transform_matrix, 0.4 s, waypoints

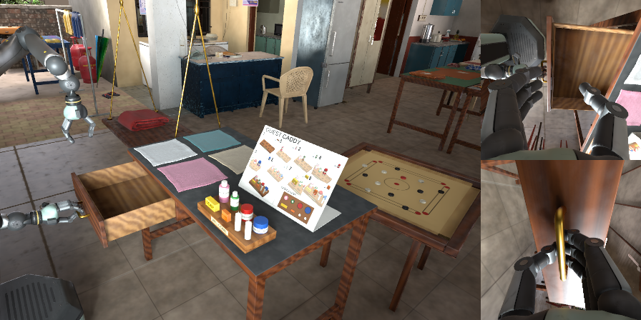R 356 -26 693, 99 2 -17, 17 2 99, 0, tips 0 -6 143, 23 1 145, 0 5 145, -23 1 145. L 438 79 995, 1 -1 -100, 100 0 1, 60, tips 0 40 145, 23 -38 147, 0 -38 146, -23 -38 147. Base. Camera 187 -1385 1565, 55 70 -45, 80 -60 4
right matrix: -0.023 0.166 0.986 0.356 1.000 0.020 0.020 -0.026 -0.017 0.986 -0.167 0.693; gripper: 0.000; thumb: 0.000 -0.006 0.143; index: 0.023 0.001 0.145; middle: 0.000 0.005 0.145; ring: -0.023 0.001 0.145
left matrix: -0.002 1.000 0.010 0.438 1.000 0.002 -0.008 0.079 -0.008 0.010 -1.000 0.995; gripper: 0.060; thumb: 0.000 0.040 0.145; index: 0.023 -0.038 0.147; middle: 0.000 -0.038 0.146; ring: -0.023 -0.038 0.147
base: 0.000 0.000 0.000

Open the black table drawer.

right matrix: -0.023 0.166 0.986 0.339 1.000 0.019 0.020 -0.025 -0.015 0.986 -0.166 0.696; thumb: 0.000 0.016 0.128; index: 0.023 -0.010 0.139; middle: 0.000 -0.005 0.140; ring: -0.023 -0.010 0.139
left matrix: -0.001 1.000 0.011 0.437 1.000 0.002 -0.008 0.079 -0.008 0.011 -1.000 0.995; gripper: 0.061; index: 0.023 -0.038 0.146; middle: 0.000 -0.037 0.146; ring: -0.023 -0.038 0.146
